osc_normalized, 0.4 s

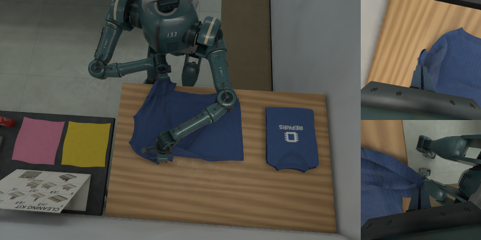R 190 26 851, -10 -1 -99, -89 -45 10, 3. L 636 185 944, 34 -11 -93, -87 -41 -27, 3. Base. Camera 646 311 2018, -20 -9 -98, -36 93 -1

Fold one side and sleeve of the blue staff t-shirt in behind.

[-0.013, -0.006, -0.023, 0.002, 0.035, -0.003, 0.99, 0.231, 0.079, -0.045, -0.154, -0.073, 0.364, 0.99, 0.000, 0.000, 0.000]
